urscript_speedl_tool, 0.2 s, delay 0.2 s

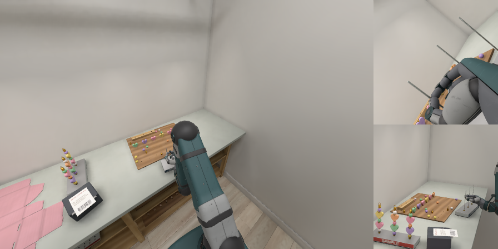R -129 599 541, -87 -12 48, 48 0 87, 0, tips 18 39 107, 19 52 108, 6 45 64. Base. Camera 717, 0 57 82, 100 0 0

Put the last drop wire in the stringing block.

speedl(in_tool([0.000, 0.000, 0.000, 0.00, 0.00, 0.00]), a=5)
rq_move(232)
set_thumb([-0.001, -0.035, 0.000])
set_index([-0.002, 0.050, 0.000])
set_middle([0.000, 0.005, 0.015])
set_base([0.000, 0.000, 0.00])
